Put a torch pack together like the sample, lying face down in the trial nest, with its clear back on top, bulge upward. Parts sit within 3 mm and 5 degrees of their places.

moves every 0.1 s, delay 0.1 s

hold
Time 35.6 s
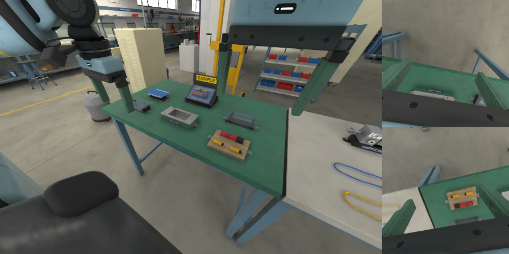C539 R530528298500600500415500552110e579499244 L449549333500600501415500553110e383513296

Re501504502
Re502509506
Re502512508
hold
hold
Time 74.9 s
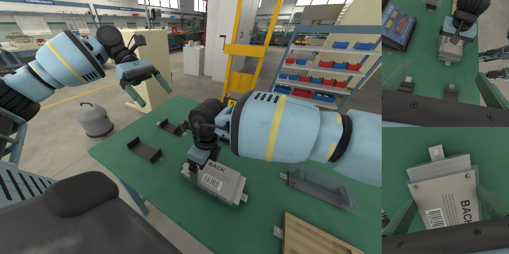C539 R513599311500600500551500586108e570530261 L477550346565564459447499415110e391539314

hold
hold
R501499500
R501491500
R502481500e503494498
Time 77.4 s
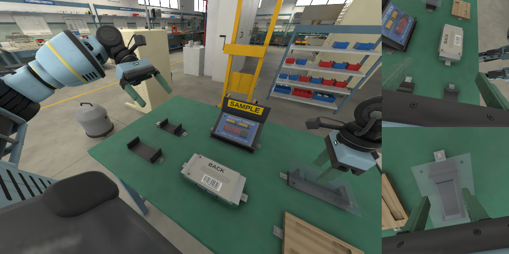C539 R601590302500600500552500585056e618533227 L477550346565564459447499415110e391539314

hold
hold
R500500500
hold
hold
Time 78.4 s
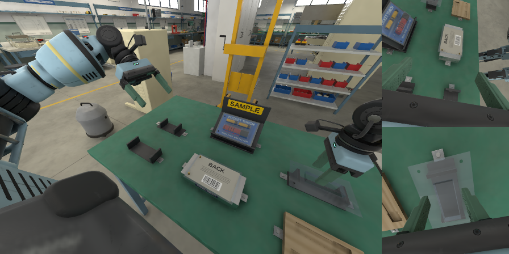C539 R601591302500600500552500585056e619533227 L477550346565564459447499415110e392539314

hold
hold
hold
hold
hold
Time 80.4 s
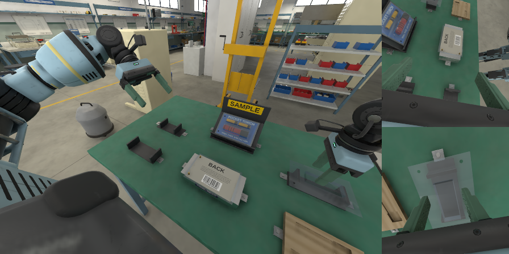C539 R601592302500600500552500585056e619534227 L477550346565564459447499415110e392539314

R501516499
R501514500e501503499
R500510500
R499505501
hold
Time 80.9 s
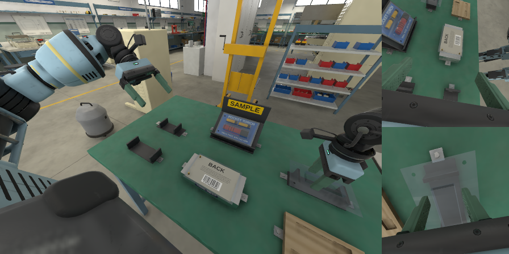C539 R601598302500600500552500585056e619536227 L477550346565564459447499415110e392538314

hold
R501500500500500500479
hold
R500500499
hold
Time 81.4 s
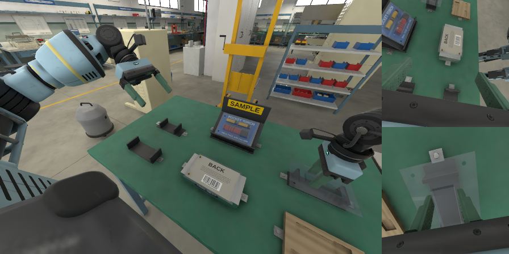C539 R601598302500600500552500585038e619536227 L477550346565564459447499415110e392538314

R500498500
R499489500
R496480501500500500496
R483476502
R468479503
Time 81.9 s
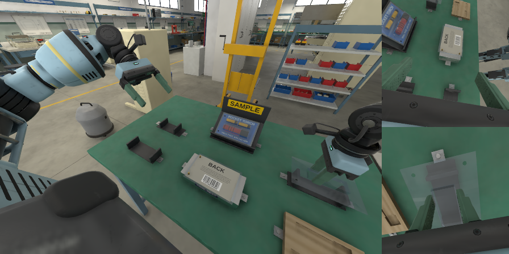C539 R598591302500600500552500585038e618533228 L477550346565565459447499415110e391538314

R456487504
R450496504
R448500504e482494521
R448500505e480493521
R448500505
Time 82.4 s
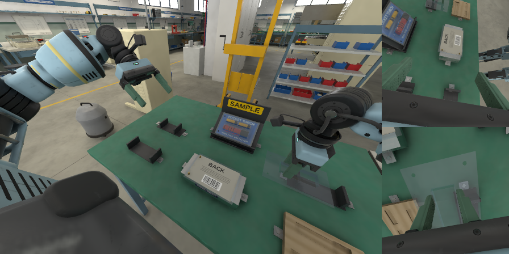C539 R571588305501600500552500585038e609529238 L477550346565564459447499415110e392539314

R448500504
R448500504
R448500505
R448500505
R448500505
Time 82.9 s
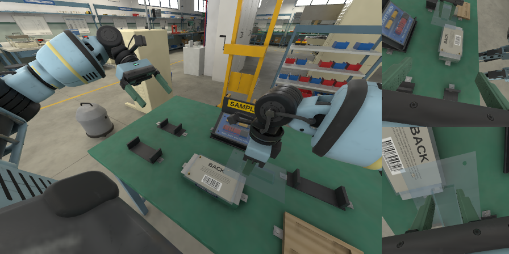C539 R542588307500600500552500585038e594528250 L477550346565565459447499415110e392539314

R449501504e465497519
R451502504e465499517
R460505504e469501514
R471509503
R485509501
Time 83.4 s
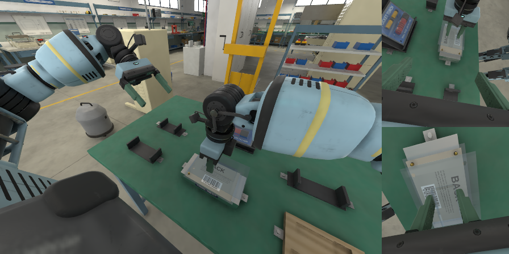C539 R518590309500600500552500585038e576528259 L477550346565564459447499415110e392538314

R496507500
hold
hold
hold
hold
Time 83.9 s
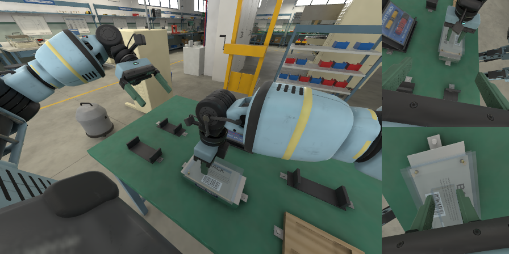C539 R517592309500600500552500585038e576529259 L477550346565564459447499415110e392538314

hold
hold
hold
hold
hold
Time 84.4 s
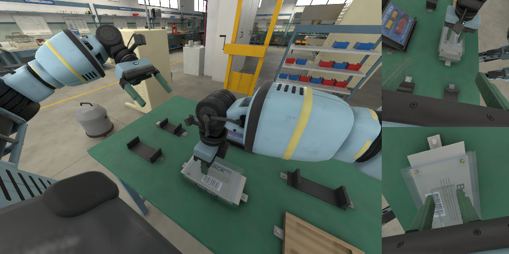C539 R517592309500600500552500585038e576529259 L477550346565564459447499415110e392538314

hold
hold
hold
hold
hold
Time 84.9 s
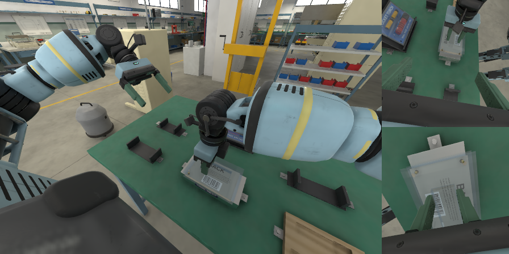C539 R517592309500600500552500585038e576529259 L477550346565564459447499415110e392538314

hold
hold
hold
hold
hold
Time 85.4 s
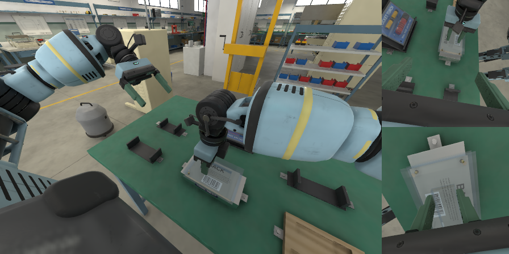C539 R517592309500600500552500585038e576529259 L477550346565564459447499415110e392538314

hold
hold
hold
hold
hold
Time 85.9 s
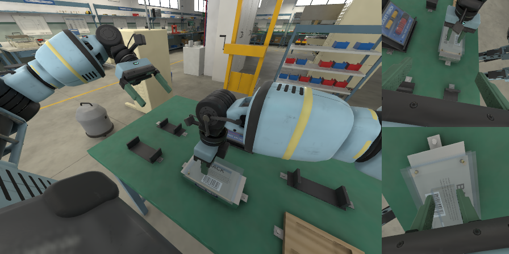C539 R517592309500600500552500585038e576529259 L477550346565564459447499415110e392538314

hold
hold
hold
hold
hold
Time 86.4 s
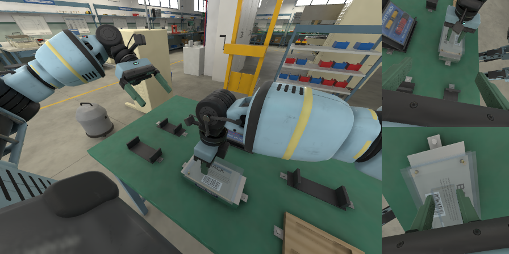C539 R517592309500600500552500585038e576529259 L477550346565564459447499415110e392538314

hold
hold
hold
hold
hold
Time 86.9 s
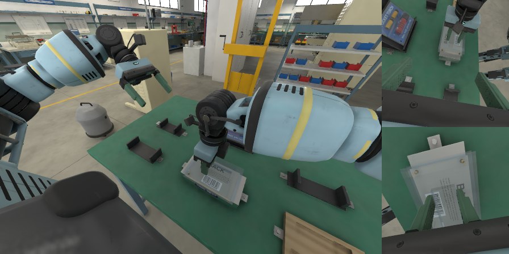C539 R517592309500600500552500585038e576529259 L477550346565564459447499415110e392538314

hold
R500505500
R500511500
R499511500
R500509500
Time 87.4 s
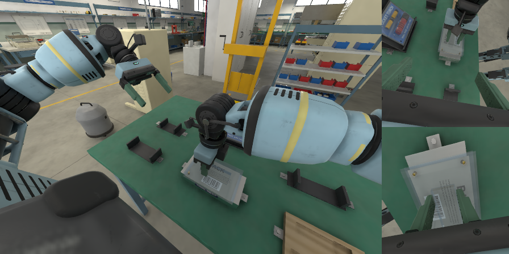C539 R517595309500600500552500585038e576531259 L477550346565564459447499415110e391538314

R500506500
R500504500499500500510
R500502500500500500508
R500500500500500500500
hold
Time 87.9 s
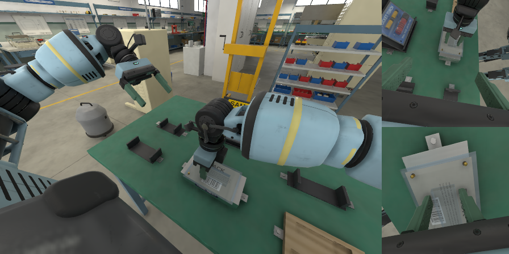C539 R517597309500600500552500585046e576532260 L477550346565564459447499415110e392538314

R500498500
R500489500
R502478499
R510469493
R519467486500500500534
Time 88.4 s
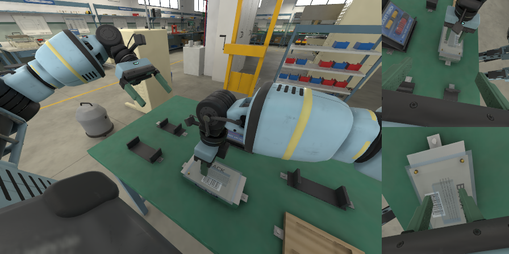C539 R519589307500600500552500586046e578527258 L477550346565564459447499415110e392538314

R531473479
R539482472
R542486470
R541487470e539490469
R536489474
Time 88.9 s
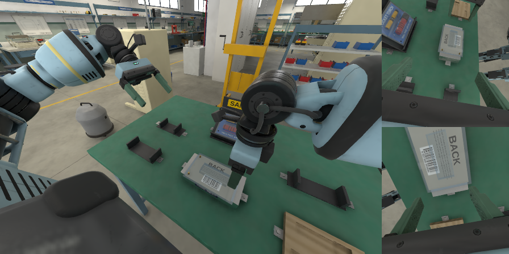C539 R539578293500600501552499585080e598520244 L477550346565564459447499415110e391538314

R528491480
R517495488
R509498494
R503499498
hold
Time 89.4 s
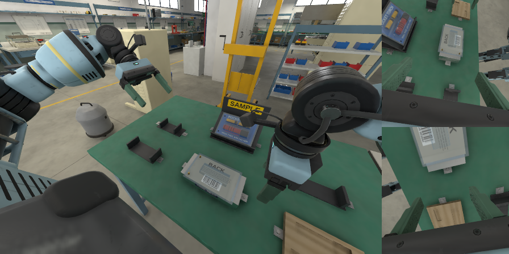C539 R548575287500600500552500586080e606519237 L477550346565564459447499415110e391538314

R500500500
hold
hold
hold
hold
